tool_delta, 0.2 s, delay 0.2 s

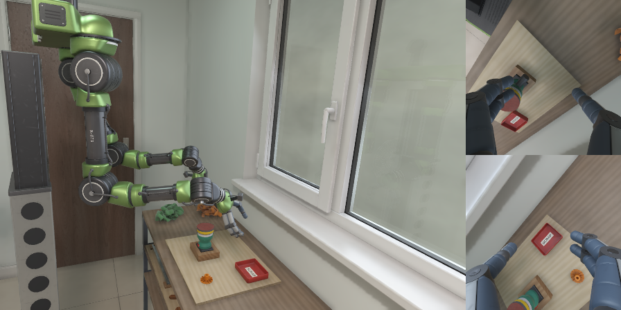R 63 500 1053, 59 80 10, -25 30 -92, 84, tips 0 -51 145, 12 50 147, -12 50 147. L -129 532 1374, 5 100 -1, 44 -1 90, 92, tips 0 55 145, 12 -54 146, -12 -54 146. Base. Camera 1526, 1 22 98, 100 -6 0

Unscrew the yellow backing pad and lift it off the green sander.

R453542511485445454499t500500500i500500500m500500500 L424427508503504541501t500501500i500500500m500500500
